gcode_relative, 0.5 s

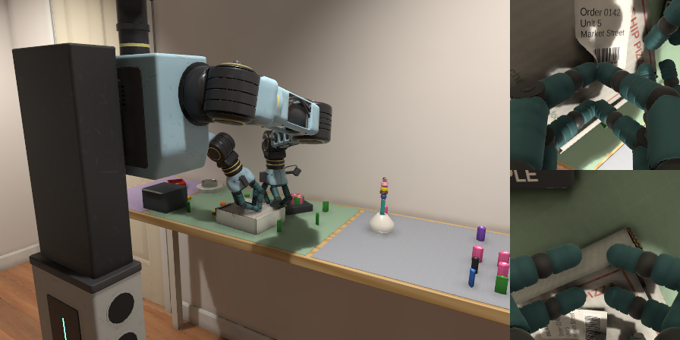R 532 -49 843, 0 1 -100, -54 -84 -1, 16, tips 19 -16 109, 19 16 109, -19 15 108, -19 -15 107. L 450 -25 868, 43 -24 -87, 76 -42 49, 0, tips 19 6 129, 19 -4 129, -19 -5 130, -19 5 130. Base. Camera -495 -672 1245, 81 55 -22, 56 -83 -1

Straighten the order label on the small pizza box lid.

T1 G91 G1 X0.0 Y0.0 Z0.0 A0.0 B0.0 C0.0 S16.0
T1 M100 (middle) 0.0 1.8 1.7
T1 M100 (ring) 0.0 -1.0 1.5
T2 G91 G1 X4.3 Y6.1 Z10.4 A-7.7 B0.1 C0.3 S0.0
T2 M100 (thumb) 0.0 0.3 1.3
T2 M100 (index) 0.0 1.4 -0.6
